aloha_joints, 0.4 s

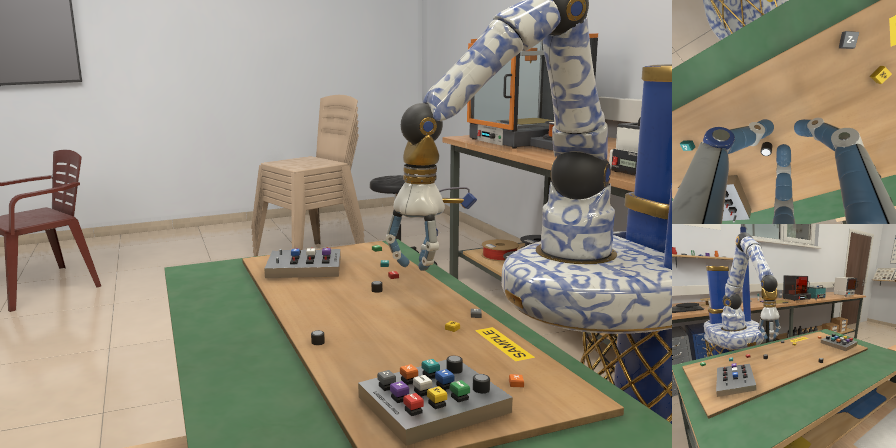R joints -37 15 -35 121 11 45 -41, 434 36 88, 3 -1 -100, 81 59 2, 28, tips 0 -22 146, 19 11 146, -19 11 147. Torso joints 494. Base. Camera 892 1092 462, -27 -93 -25, -96 28 -4
[-0.646, 0.259, -0.608, 2.113, 0.195, 0.791, -0.709, 0.20, 0.000, -0.022, 0.146, 0.019, 0.011, 0.146, -0.019, 0.011, 0.147, 0.494, 0.000, 0.000, 0.000]

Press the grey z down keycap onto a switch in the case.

[-0.790, 0.230, -0.445, 2.189, 0.144, 0.737, -0.770, 0.19, 0.000, -0.022, 0.146, 0.018, 0.011, 0.146, -0.019, 0.011, 0.146, 0.494, 0.000, 0.000, 0.000]
